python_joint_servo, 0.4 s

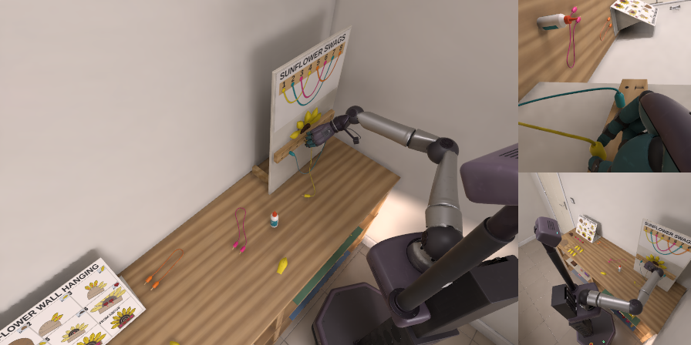R joints 28 81 82 67 -33 53 -119, 679 217 1076, 54 38 -75, -58 82 0, 4, tips 16 34 124, 16 61 125, 6 44 68, -10 41 60, -21 40 55. Torso joints 802. Base. Camera -227 632 2096, 60 -12 -79, -20 -98 -1
arm.servo_j([0.489, 1.421, 1.425, 1.170, -0.576, 0.931, -2.080])
arm.gripper.move(0.004)
arm.move_thumb(0.016, 0.034, 0.124)
arm.move_index(0.016, 0.061, 0.125)
arm.move_middle(0.006, 0.044, 0.068)
arm.move_ring(-0.010, 0.041, 0.060)
arm.move_little(-0.021, 0.040, 0.055)
torso.move(0.802)
base.move(0.000, 0.000, 0.000)

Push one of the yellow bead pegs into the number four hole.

arm.servo_j([0.472, 1.426, 1.424, 1.144, -0.576, 0.939, -2.086])
arm.gripper.move(0.000)
arm.move_thumb(0.016, 0.046, 0.120)
arm.move_index(0.018, 0.049, 0.121)
arm.move_middle(0.006, 0.044, 0.067)
arm.move_ring(-0.010, 0.042, 0.060)
arm.move_little(-0.021, 0.040, 0.054)
